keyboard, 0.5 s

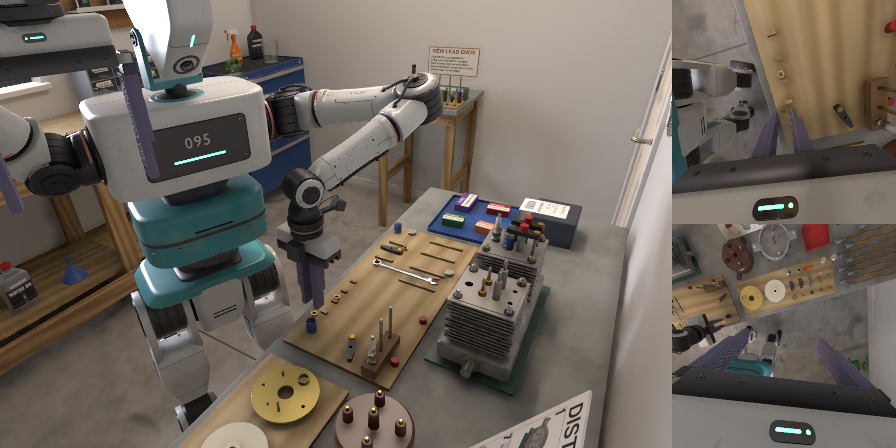R -289 192 448, 0 100 0, -84 0 -55, 128. L -76 597 719, 0 100 0, 77 0 -63, 21. Base. Camera 652, -2 50 87, 100 5 0

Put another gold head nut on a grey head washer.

L> a2 f28 s1 q2
